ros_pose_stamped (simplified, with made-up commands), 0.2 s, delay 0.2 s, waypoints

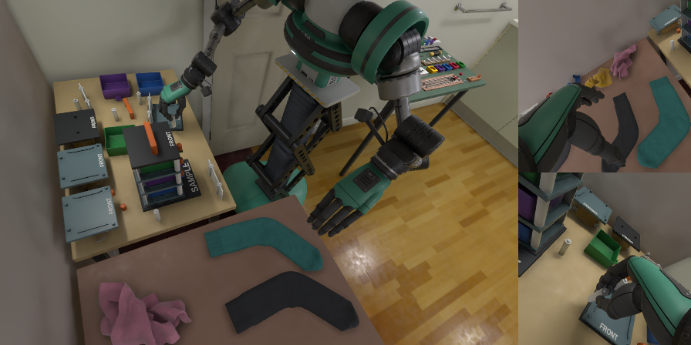R 459 -186 891, 4 -1 -100, 96 -26 5, 6, tips 15 37 123, 23 58 125, 6 58 124, -10 43 56, -22 42 51. L 381 431 1108, 0 0 -100, -100 0 0, 96, tips 15 12 123, 21 -106 124, 4 -106 126, -13 -107 122, -28 -104 102. Base. Camera 752 502 1599, -47 -38 -80, -78 60 18
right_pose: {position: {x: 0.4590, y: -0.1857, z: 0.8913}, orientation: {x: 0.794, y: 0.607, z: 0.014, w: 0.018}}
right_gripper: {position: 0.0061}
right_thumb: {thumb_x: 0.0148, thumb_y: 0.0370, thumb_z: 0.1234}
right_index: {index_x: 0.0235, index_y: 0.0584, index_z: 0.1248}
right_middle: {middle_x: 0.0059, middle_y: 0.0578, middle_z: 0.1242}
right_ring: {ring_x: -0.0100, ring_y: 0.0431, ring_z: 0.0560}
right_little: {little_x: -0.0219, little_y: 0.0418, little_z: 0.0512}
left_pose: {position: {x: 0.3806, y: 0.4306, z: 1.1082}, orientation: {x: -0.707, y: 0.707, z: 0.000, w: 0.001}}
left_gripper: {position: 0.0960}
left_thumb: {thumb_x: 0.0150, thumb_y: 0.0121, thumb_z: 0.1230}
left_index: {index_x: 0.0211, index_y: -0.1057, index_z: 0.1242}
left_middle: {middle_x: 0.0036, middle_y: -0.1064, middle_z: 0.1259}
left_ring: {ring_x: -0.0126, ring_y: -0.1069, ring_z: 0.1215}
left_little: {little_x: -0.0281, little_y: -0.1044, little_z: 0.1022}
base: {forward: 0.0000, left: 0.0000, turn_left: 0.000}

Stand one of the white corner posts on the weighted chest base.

right_pose: {position: {x: 0.4235, y: -0.2569, z: 0.8979}, orientation: {x: 0.877, y: 0.480, z: 0.011, w: 0.017}}
right_gripper: {position: 0.0000}
right_thumb: {thumb_x: 0.0161, thumb_y: 0.0497, thumb_z: 0.1188}
right_index: {index_x: 0.0226, index_y: 0.0514, index_z: 0.1224}
right_middle: {middle_x: 0.0057, middle_y: 0.0526, middle_z: 0.1219}
right_ring: {ring_x: -0.0103, ring_y: 0.0425, ring_z: 0.0561}
right_little: {little_x: -0.0214, little_y: 0.0414, little_z: 0.0512}
left_pose: {position: {x: 0.3804, y: 0.4304, z: 1.1085}, orientation: {x: -0.707, y: 0.707, z: 0.000, w: 0.000}}
left_thumb: {thumb_x: 0.0150, thumb_y: 0.0120, thumb_z: 0.1231}
left_middle: {middle_x: 0.0037, middle_y: -0.1060, middle_z: 0.1258}
base: {forward: 0.0005, left: -0.0005, turn_left: -0.001}
